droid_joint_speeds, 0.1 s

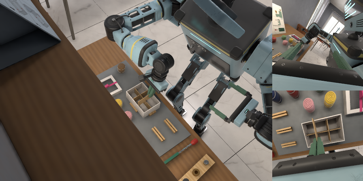R joints 113 24 -85 119 -108 98 102, 442 -62 100, 25 -4 -97, -16 -99 0, 1. L joints 47 40 18 128 -50 82 -12, 354 220 310, -1 -100 -7, -94 -2 34, 110. Torso joints 379. Camera 1011 357 1232, -40 -36 -84, -70 71 3

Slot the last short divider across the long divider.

[-0.03, -0.04, -0.09, 0.03, -0.14, 0.00, 0.07, 1.00, 0.00, 0.00, 0.00, 0.00, 0.00, 0.00, 0.00, 0.00, 0.000]
